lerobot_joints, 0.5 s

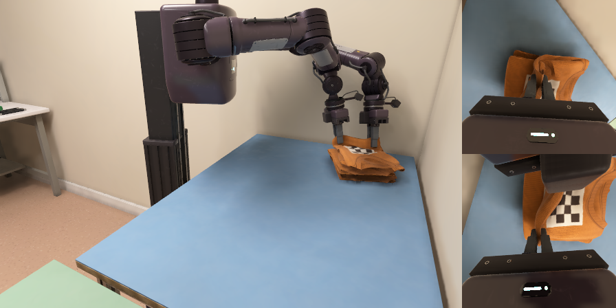R joints 96 -18 -116 60 -69 5 158, 522 120 87, 23 -6 -97, 20 -97 11, 8. L joints 91 18 -111 56 -60 21 -34, 635 99 84, 6 -27 -96, 20 -94 27, 10. Torso joints 735. Base. Camera 268 -934 431, -14 92 -37, 99 15 0
{"right_j1.pos": 96.1, "right_j2.pos": -17.7, "right_j3.pos": -115.6, "right_j4.pos": 60.2, "right_j5.pos": -69.4, "right_j6.pos": 4.7, "right_j7.pos": 157.5, "right_grip.pos": 7, "left_j1.pos": 91.2, "left_j2.pos": 17.8, "left_j3.pos": -110.9, "left_j4.pos": 56.0, "left_j5.pos": -60.0, "left_j6.pos": 21.4, "left_j7.pos": -34.4, "left_grip.pos": 9, "t1.pos": 735.2, "forward.pos": 0.0, "left.pos": 0.0, "turn_left.pos": 0.0}

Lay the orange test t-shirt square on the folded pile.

{"right_j1.pos": 93.3, "right_j2.pos": -17.8, "right_j3.pos": -114.7, "right_j4.pos": 58.4, "right_j5.pos": -68.5, "right_j6.pos": 2.7, "right_j7.pos": 156.4, "right_grip.pos": 6, "left_j1.pos": 90.4, "left_j2.pos": 16.7, "left_j3.pos": -112.0, "left_j4.pos": 54.3, "left_j5.pos": -60.0, "left_j6.pos": 21.2, "left_j7.pos": -34.7, "left_grip.pos": 5, "t1.pos": 735.2, "forward.pos": 0.0, "left.pos": 0.0, "turn_left.pos": 0.0}
